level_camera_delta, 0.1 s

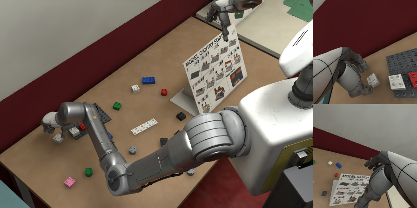R 277 805 1130, 0 100 0, -37 0 93, 104, tips 9 -10 133, 25 112 135, 7 113 135, -11 113 131. L -333 1247 957, 0 100 0, 89 0 -45, 45, tips 14 -20 134, 26 -81 136, 7 -81 135, -11 -44 71. Base. Camera 1306, 5 74 67, 100 -7 0

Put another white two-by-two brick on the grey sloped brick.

R500500500500500500500 L500505500500500500498t500498500i500502500m500502500r500500500 B500500500
